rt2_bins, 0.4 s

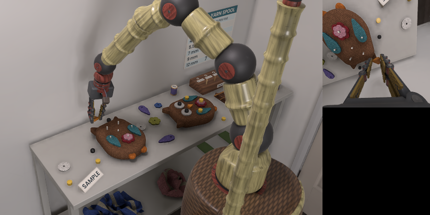R 678 19 143, 20 1 -98, 49 86 11, 26. Base. Camera -203 863 1085, 45 -67 -59, -80 -59 7

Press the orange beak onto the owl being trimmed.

0 117 117 129 139 129 73 254 128 128 128
